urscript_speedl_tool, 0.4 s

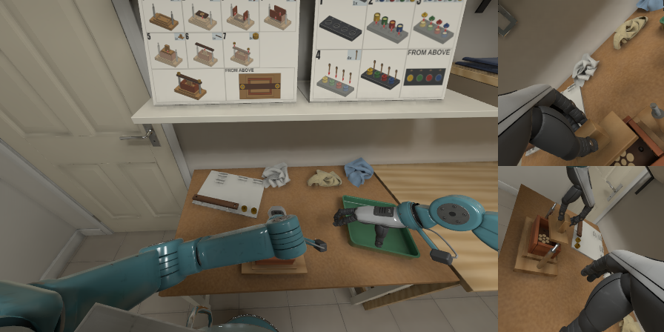R 329 494 231, 0 100 0, -81 0 58, 96, tips 15 -12 123, 21 106 124, 4 106 125. L 88 523 252, 0 100 0, 1 0 -100, 17, tips 16 -31 125, 21 -64 127, 3 -62 126. Base. Head 11 43. Camera 686, 0 68 73, 100 0 0

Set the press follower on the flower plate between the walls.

speedl(in_tool([0.000, 0.000, 0.000, 0.00, 0.00, 0.00]), a=5) # right
rq_move(0) # right
set_thumb([0.000, 0.000, 0.000]) # right
set_index([0.000, 0.000, 0.000]) # right
set_middle([0.000, 0.000, 0.000]) # right
speedl(in_tool([0.000, 0.045, 0.012, 0.00, 0.00, 0.00]), a=5) # left
rq_move(249) # left
set_thumb([0.000, 0.000, 0.000]) # left
set_index([0.000, 0.000, 0.000]) # left
set_middle([0.000, 0.000, 0.000]) # left
set_base([0.000, 0.000, 0.000])
set_head([0.00, 0.00])
